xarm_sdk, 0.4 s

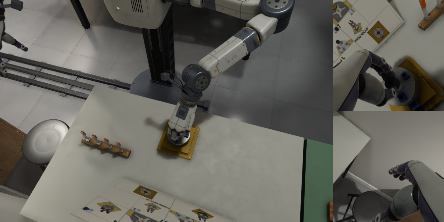R 540 -253 291, 0 0 -100, 100 0 0, 96, tips 15 -12 123, 21 106 124, 4 106 125, -13 107 122, -28 104 102. L 537 334 91, -1 1 -100, -98 17 1, 18, tips 16 -30 124, 24 -62 125, 6 -64 125, -10 -41 56, -22 -42 51. Camera 850 448 834, -44 -21 -87, -32 94 -7
right.set_servo_cartesian([540.3, -253.1, 290.5, -180.0, 0.0, 90.0])
right.set_gripper_position(850)
right.move_thumb(14.9, -12.0, 123.1)
right.move_index(21.1, 105.6, 124.2)
right.move_middle(3.9, 106.3, 125.3)
right.move_ring(-12.5, 106.7, 121.6)
right.move_little(-28.1, 104.4, 102.2)
left.set_servo_cartesian([537.4, 334.2, 91.5, 179.6, 0.6, -100.0])
left.set_gripper_position(161)
left.move_thumb(15.6, -29.7, 124.0)
left.move_index(23.5, -62.0, 125.1)
left.move_middle(5.6, -63.8, 124.8)
left.move_ring(-10.2, -41.3, 56.5)
left.move_little(-21.6, -41.5, 51.0)

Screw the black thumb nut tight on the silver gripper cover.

right.set_servo_cartesian([540.5, -253.2, 290.5, -180.0, 0.0, 90.0])
left.set_servo_cartesian([537.1, 335.4, 90.4, 179.5, 0.1, -131.4])
left.set_gripper_position(32)
left.move_thumb(15.1, -42.8, 120.1)
left.move_index(22.5, -56.0, 123.3)
left.move_middle(6.3, -57.9, 122.6)
left.move_ring(-10.0, -43.2, 55.6)
left.move_little(-21.0, -40.7, 51.5)
